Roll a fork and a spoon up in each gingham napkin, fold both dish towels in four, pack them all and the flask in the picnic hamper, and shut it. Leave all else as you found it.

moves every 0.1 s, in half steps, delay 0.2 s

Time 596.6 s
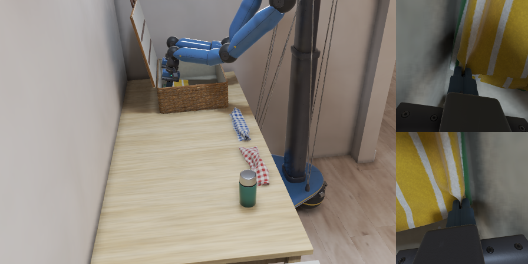C531 R439718763476597498403476491003e533668760 L443718718476597498597524509004e527651681

hold
hold
hold
L501500499
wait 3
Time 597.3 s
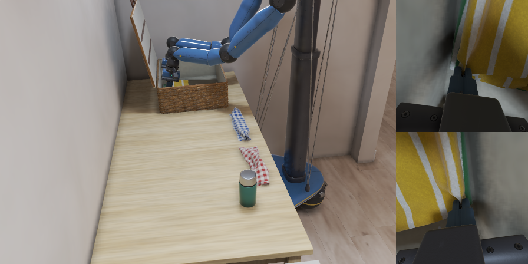C531 R439718763476597498403476491003e533668760 L443718718476597498597524509004e527651681

R500500500500500500540 L500498500500500500540
R500500500500500500540
R500500500500500500540
R500498500500500500533
hold
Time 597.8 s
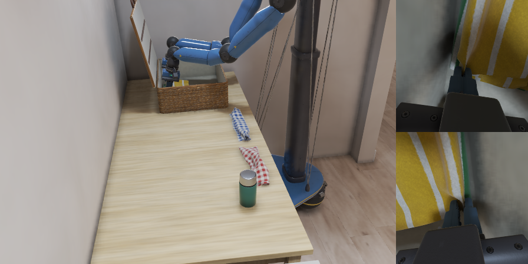C531 R439718763476597498403476491019e533668760 L443717718476597498597524509004e527651681

hold
hold
hold
hold
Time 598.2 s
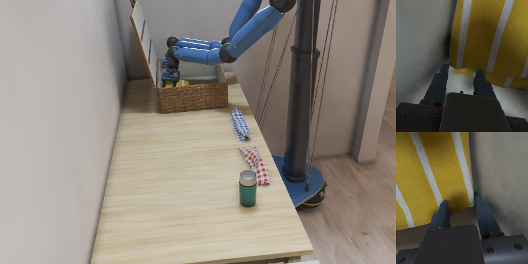C531 R439718763476597498403476491044e533667760 L443717718476597498597524509044e527651681

hold
R500498500 L500498500
R500494500 L499492501
R497488500 L496488501
R494488500 L496488501
R497490500 L497490500
hold
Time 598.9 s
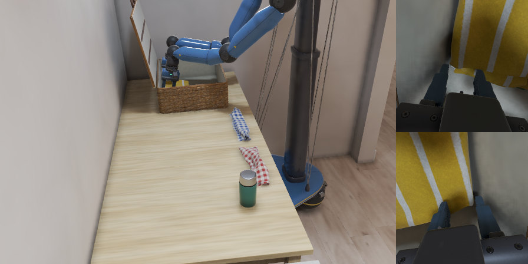C531 R439716763476597498403476491044e532667760 L443716718476597498597524509044e527651681

R500498500
hold
hold
R501478501 L504480499
R507456505 L509458498
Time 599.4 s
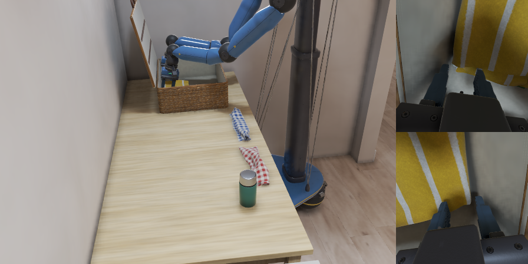C531 R438715763476597498403476491044e532667760 L442715718476597498597524509044e526651681

R518438505500502503500 L520440498
R529432505 L530432500499502501500
R532442503500500503500 L534442501
R530462503 L530462503499500501500
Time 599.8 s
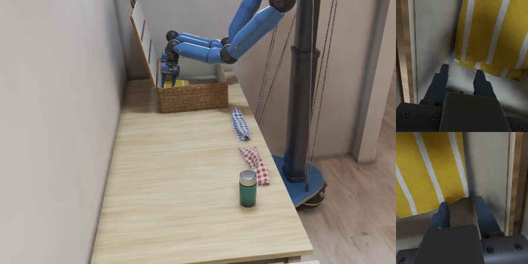C531 R440707763475597498404475492044e533667760 L444707718476597498597524509044e529653680

R517484501 L518484502
L504496502
R500500500
hold
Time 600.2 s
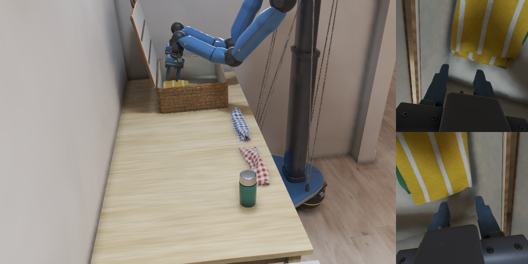C531 R446698764474596498404473492044e536669761 L451698718474597497596526508044e533656680

hold
hold
R501500499
R501500499 L501498501
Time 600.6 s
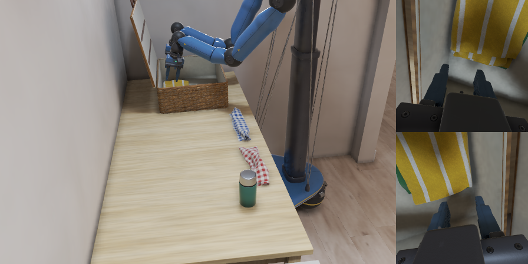C531 R446698764474597498404474492044e536669761 L450698718475597497596526508044e533656680

L500498500
L500498500
hold
hold
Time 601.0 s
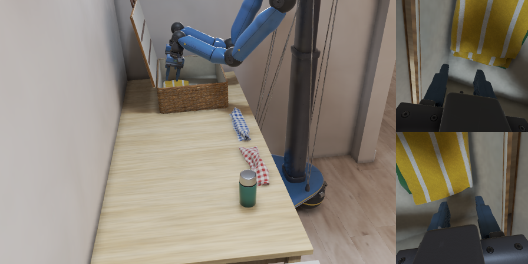C531 R446698764474597498404474492044e536669760 L450698718475597497596526508044e533656680

R500496500 L500496500
R500484500e500486500 L500486500e500486500
R500470500e500470500 L500470500e501470499
R501458499e500460500 L500456500e500460500
R501448499e497458500 L501448499e500458500
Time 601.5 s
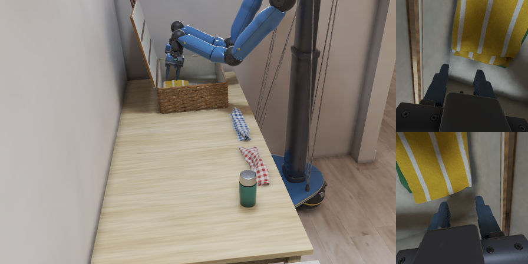C531 R446695764474597498404474492044e536668761 L450695718475597497596526508044e533655680

R500448500e497458500 L501450499e500458500
R500458500e500458500 L500458500e500460500
R501464501e503460500 L500462500e500460500
R500462500e500460500 L501460501e501460499
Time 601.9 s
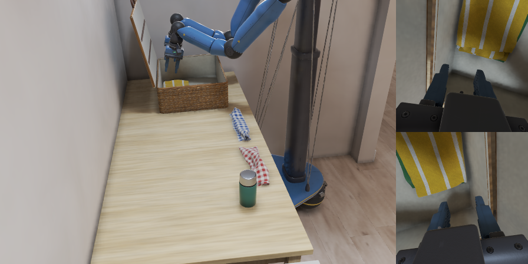C531 R446685764474596498404474492044e536659760 L450685718474597497596526508044e533646680

R500460500e500460500 L501460501e501460499
R501460499e500460500 L501460499e500460500
R501460499e500460500 L501460499e501460499
R500466500e503460500 L500468500e501462499
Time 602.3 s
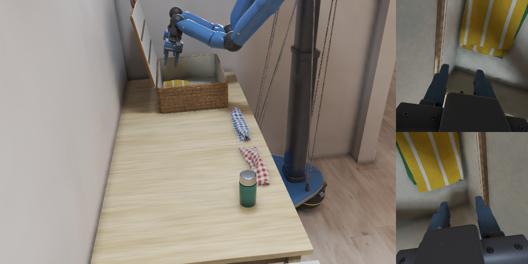C531 R446676764474597498404474492044e536650761 L450676718475597497596526508044e533637680

R500480500e504470499 L500480500e501470499
hold
hold
hold
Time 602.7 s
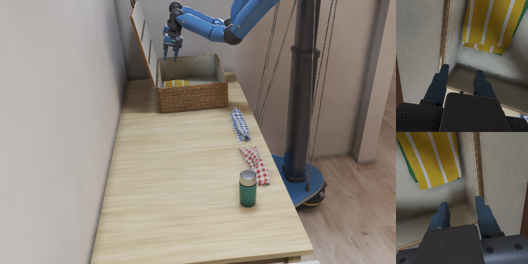C531 R446670764474597498404474492044e536642760 L450670718475597497596526508044e533629680

hold
hold
B496502500
B485505500
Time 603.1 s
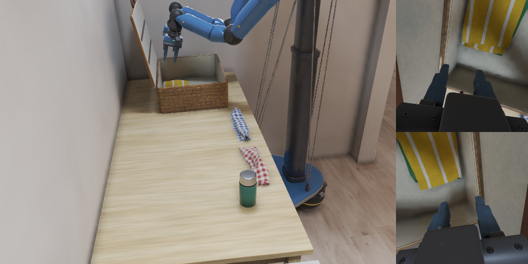C531 R446671764474597498404474492044e536642760 L450670718475597497596526508044e533629680

B471508501
B463510501
B465510500
B476507500
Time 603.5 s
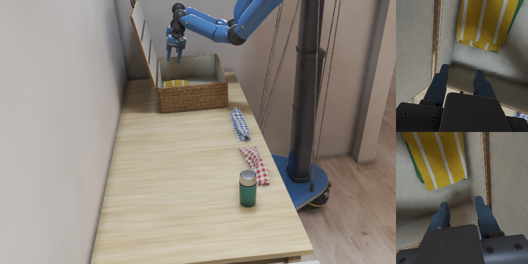C531 R453672762475597498404475492044e543642759 L457671716475597497597525508044e539629679

hold
hold
L474516505
hold
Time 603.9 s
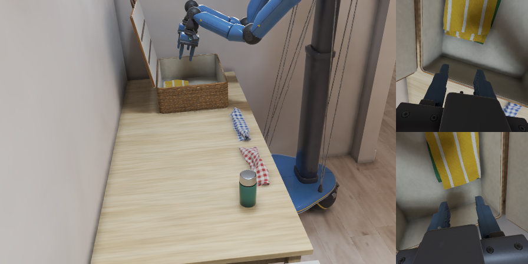C531 R465669760473596498404473491044e554642757 L470669714474596497596526508044e551629676

hold
hold
hold
hold
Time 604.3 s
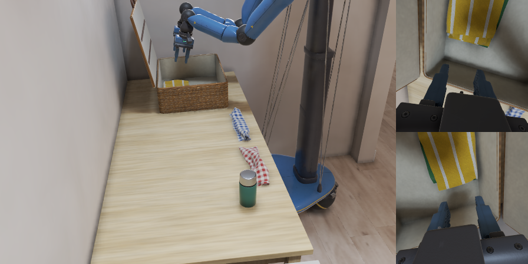C531 R461671760475597498404474492044e553642757 L466671715475597497596525508044e549629677

hold
hold
R499504499497508500538 L499504493500500500538 B500500500
R512500492494518500500 L513500482
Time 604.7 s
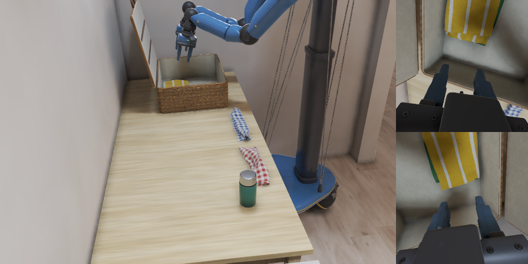C531 R464670760474597498404474492044e553642757 L468670715474597497596526508044e550629677

R520498484493526501500 L525500471
R523498481491532502500 L528500466500500503500
R519504480490534501500 L526504463
R516508479489534500500 L520508463
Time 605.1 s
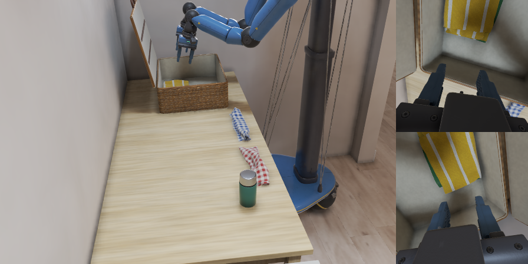C531 R466671758473596498404473508049e555642756 L470671710474597497596526508060e553631674

R515508478489536500500 L518508464499500501500
R516506479489536500500 L521508464500500503500
R519502477490534501500 L526506463
R524502475490534501500 L527504461
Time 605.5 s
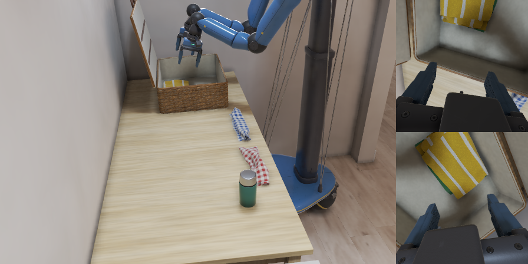C531 R469672753472596497410475536082e560644755 L475672702472596497596528508082e559637669

R524504475490534501500 L527504459500500503500
R521506475490534501500 L526506460
R519506474490534501500 L523508460
R520506471489534500500 L523506460499500501500
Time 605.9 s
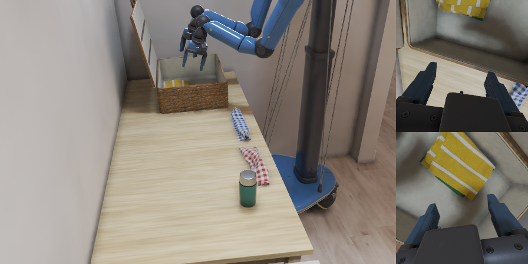C531 R475673747470596497425479563082e566646753 L482674692470596498595530508082e568642662

R521506473489534500500 L524506459
R522504471489534500500 L529506457
R524504470489536500500 L530506456
R523504468489536500500 L529506454
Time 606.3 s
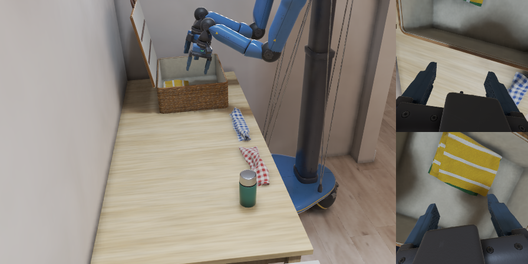C531 R479675741470595497444485582082e571647752 L487675683470595497595530508082e575645657

R523506466489534500500 L529506454
R524506464489534500500 L529508454
R524506464487534498500 L527508453
R526506463487534498500 L529506452
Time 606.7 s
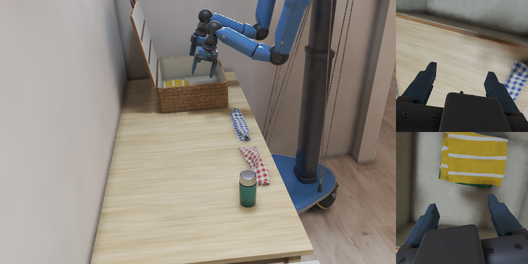C531 R485676733469595498469492595082e576648752 L494677673470595497595530508082e583647652

R524506461489534500500 L529506452
R526506460489534500500 L529506452
R526506460489534500500 L530506453
R526506460489534500500 L530508453
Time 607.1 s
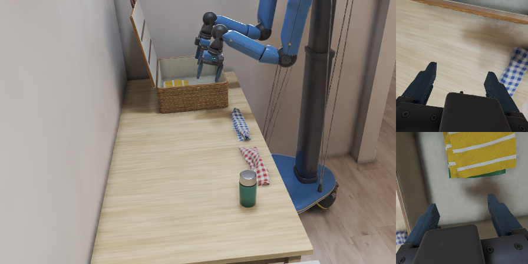C531 R489677726469595497491500600082e578648751 L499678664470595497595530508082e590648650

R526506460487534498500 L529508454
R527508459489534497500 L529508454
R527508459489536497500 L529510457
R529506460489536497500 L529510457
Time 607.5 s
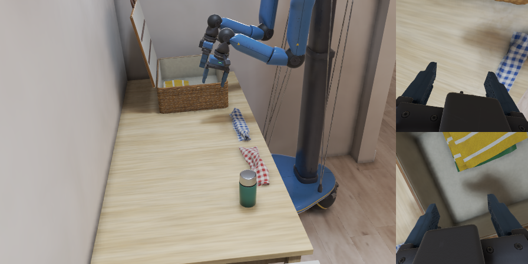C531 R495679717469595497518509598082e581649751 L506680653470595497595530508082e598649648

R529506460489534497500 L529510457500498497500
R527506459490534495500 L530510459500500494500
R529504457490534495500 L530510462499500493500
R529504457490534495500 L527510461500500494500
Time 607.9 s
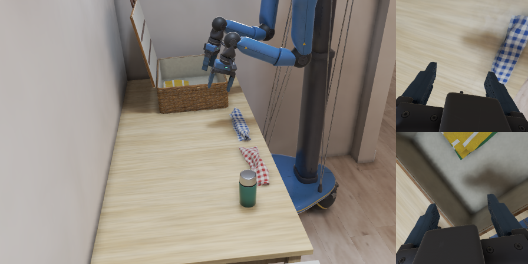C531 R501680708471596498544515589082e582649750 L512682644471596498595529509082e605649648

R530506456492536494500 L529510460500500494500
R530506456492536494500 L530510462500500494500
R530504453490534495500 L530512462499500493500
R532506455490534495500 L530514462499500493500
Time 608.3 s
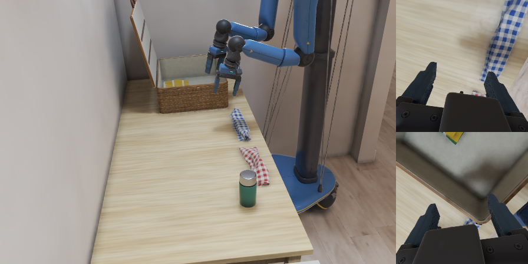C531 R508682698474597499567518572082e582648748 L519684635476597498597525508082e608649649

R533508456490534495500 L528516463500500494500
R533510456490536495500 L528518463500500494500
R534512455490536493500 L530520462499498493500
R536516453492534491500 L530524459500498492500
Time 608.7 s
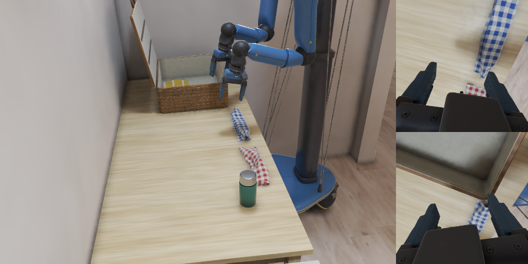C531 R515683688477597499584520551082e581648746 L525688627480598498598520508082e611648651

R544532451495530486500 L533534456500500489500
R552550450497528481500 L535544452501500483500
R547568457497528479500 L531554457501500483500
R540582466499526479500 L524562467501500483500
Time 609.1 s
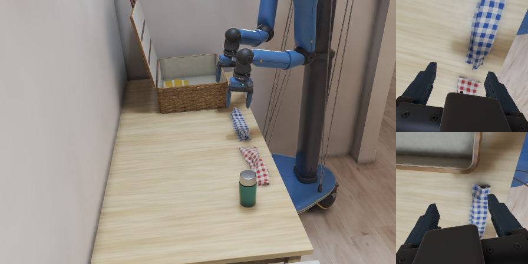C531 R524689677485599499595514527082e579647741 L532694617488599499599512509082e611648653

R525582480499518484500 L515564481499500487500
R512576492498510491500 L507562490499500493500
R504564499499504496500 L504552499499500496500
R503550500500502497500 L503540500500500497500
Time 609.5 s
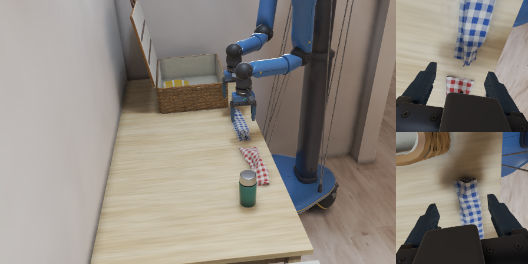C531 R531707671499600500599501511082e577646737 L537708611499600500600501509082e607649652

R501528499499502499500 L503522500
L500508500
L500500500
hold
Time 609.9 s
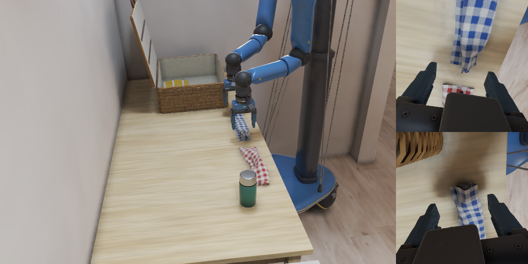C531 R532716671501600500600499509082e576646736 L537716611500600500600500509082e605649651

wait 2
R500500503 L499500501
hold
R499500501
hold
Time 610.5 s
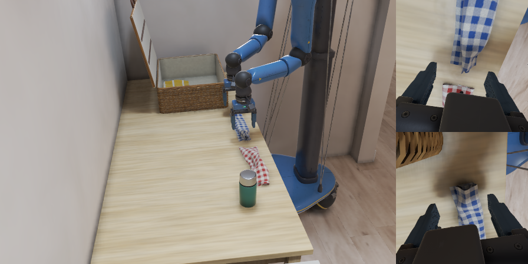C531 R532716671500600500600500509082e577646736 L537716611500600500600500509082e605649651

hold
hold
R501510499 L500510500
R504522499 L501522501
R504534499 L503534500
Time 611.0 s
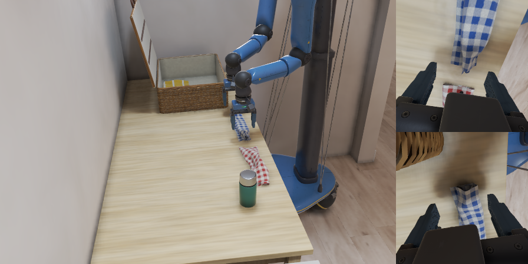C531 R531716671500600500600500509082e577646736 L537716611500600500600500509082e605649651

R504542499 L503542500
R506544497 L503544500
R506542497 L504542499
R504532499 L504534499
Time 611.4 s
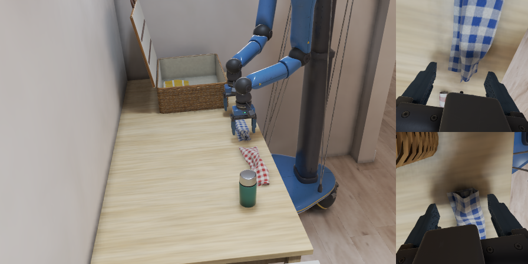C531 R532724671501600500600499509082e576646735 L537724611500600500600500509082e605649650

R503522500 L503522500
L501510501
hold
R501500501
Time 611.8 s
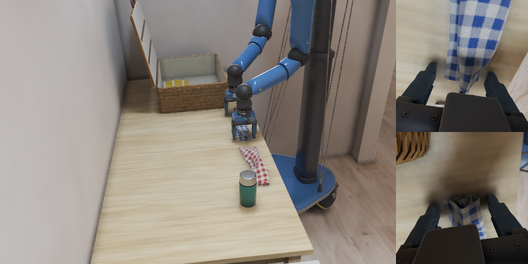C531 R533731671501600500600499509082e575645733 L538731611500600500600500509082e604649650

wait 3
R500500500 L500500500
R500502500 L500502500
R500504500 L500504500
R500504500
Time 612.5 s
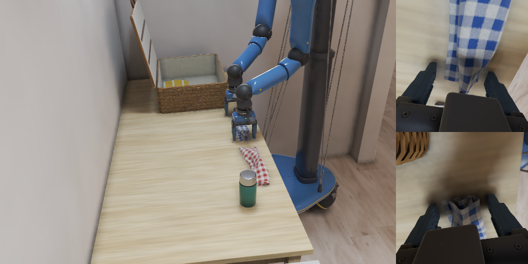C531 R533731671500600500600500509082e575645733 L538731611500600500600500509082e604649650

L500502500
R500502500
hold
hold
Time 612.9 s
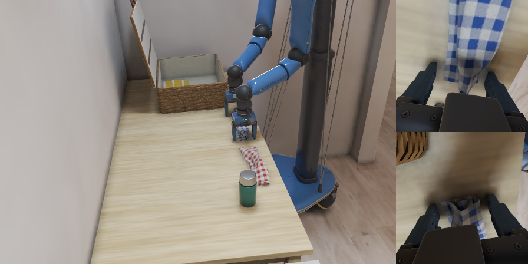C531 R533732671500600500600500509082e575645733 L538732611500600500600500509082e603649650

R500502500500500500460 L500500500500500500460
R500502500500500500460 L500500500500500500460
R500502500500500500460 L500500500500500500460
hold
R501502499500498500469 L500500500500500500460
L500500500500500500474
R500502500500500500500
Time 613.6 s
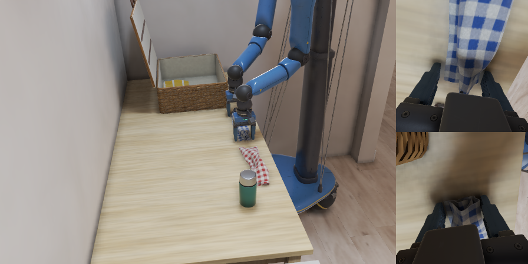C531 R533732671500600500600500509053e575645733 L538732611500600500600500509062e604649650

R500504500 L500502500
L500502500
hold
hold
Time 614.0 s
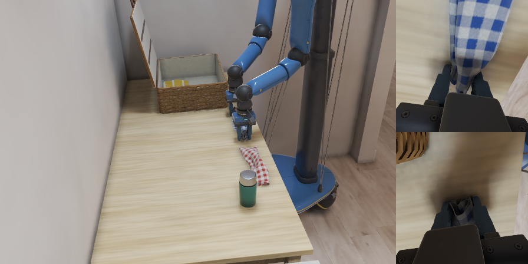C531 R533732670500600500600500509036e575645733 L538732611500600500600500509036e604649650

hold
L500504500
hold
L500502500
hold
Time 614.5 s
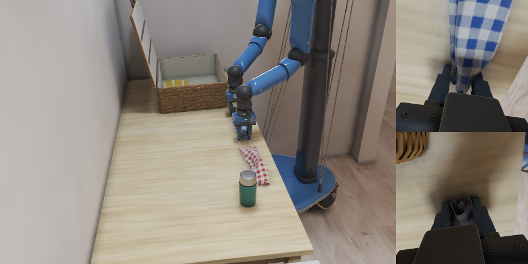C531 R533732670500600500600500509036e575645733 L538732611500600500600500509036e604649650

hold
hold
hold
R499502501
L500504500
R499504501
L500502500
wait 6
R500504500500500500490 L500502500500500500490
R500504500500500500490 L500502500500500500490
R500502500500500500490 L500502500500500500490
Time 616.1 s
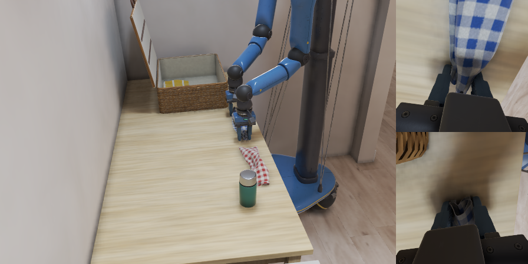C531 R533732670500600500600500509036e575645733 L538732611500600500600500509036e604649650

L500502500500500500490
R500504500500500500490 L500502500500500500490
R499502501500500500490 L500502500500500500490
R500502500500500500490
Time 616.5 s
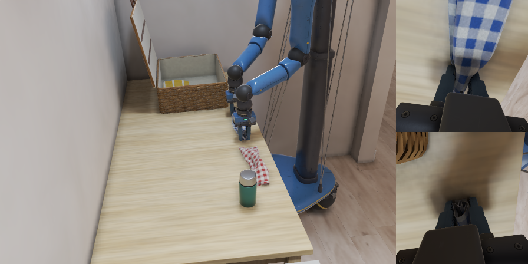C531 R533732670500600500600500509023e575645733 L538732611500600500600500509026e604649650

R499502499500500500492 L499502499500500500492
R499502499500500500493 L499502499500500500492
L499502499500500500492
R500504500
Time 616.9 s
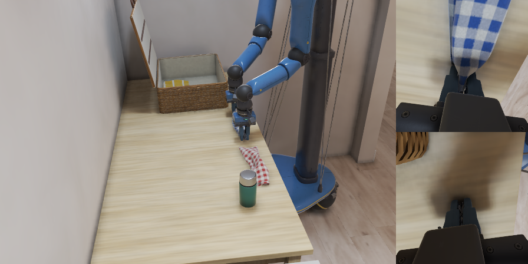C531 R533732671500600500600500509008e575645733 L538732611500600500600500509016e604649650

hold
L500504500
hold
hold
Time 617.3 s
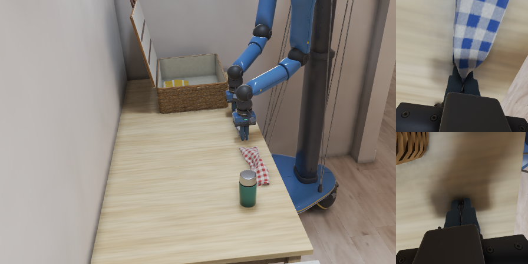C531 R533732671500600500600500509008e575645733 L538732611500600500600500509008e604649650

L500502500
hold
R500502500
hold
R500504500
hold
hold
hold
hold
R500502500 L500504500
hold
R500504500 L500502500
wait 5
R500502500
hold
R500504500
hold
hold
L500504500
hold
L500502500
R500502500
hold
R500504500
hold
hold
hold
hold
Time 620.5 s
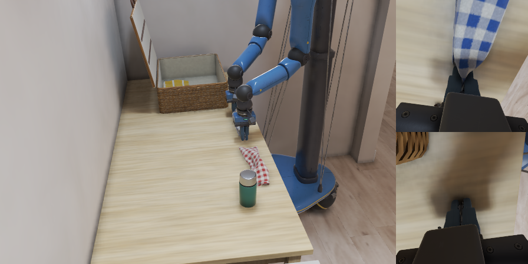C531 R533732671500600500600500509008e575645733 L538732611500600500600500509008e604649650

R500502500 L500504500
hold
R500504500 L500502500
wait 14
R500504500500500500497 L500502500500500500497
hold
hold
hold
hold
L499502499500500500497
hold
hold
hold
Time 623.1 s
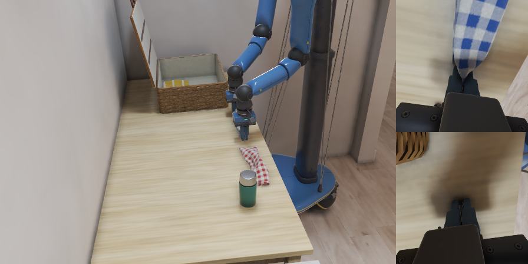C531 R533732671500600500600500509007e575645733 L538732611500600500600500509007e604649650

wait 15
R500490500 L499488499
R499474499 L499472499
R499456499 L499456501
R500444500 L499444501
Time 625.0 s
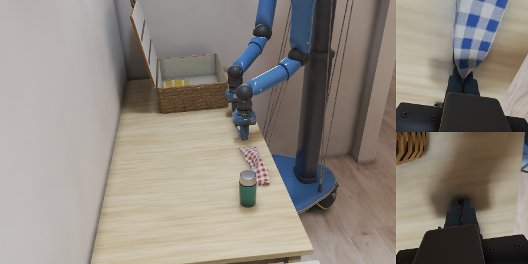C531 R533731671500600500600500509007e575645733 L538731611500600500600500509007e604649650

R500440500500502503500 L499440501
R499440499 L499440501500500503500
R497440500500500503500 L497440503
R496442501500500503500 L496442501500500503500
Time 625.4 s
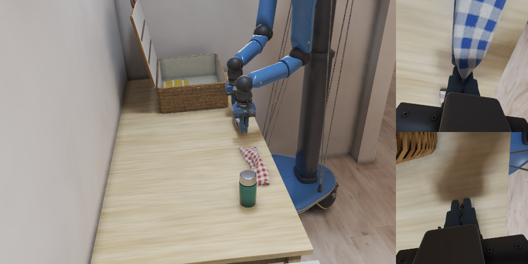C531 R533718670499600500600501509007e578646737 L538718611499600500600501509007e607649652

R494442503501500504500 L493442501500500506500
R493442504500500506500 L494442503500500506500
R491444505498500507500 L491442505500500506500
R488446508500500508500 L488444508500500508500
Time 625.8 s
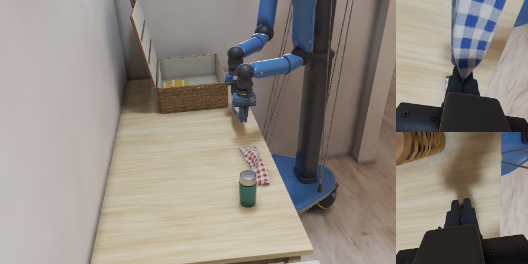C531 R532706671496600500600504509007e578647738 L537706611496600499600504509007e608649652

R485450511501500510500 L485450511500500508500
R484454512500500508500 L484456512500500508500
R484464512500500506500 L484464512501500507500
R487474509500500506500 L487474509501500504500
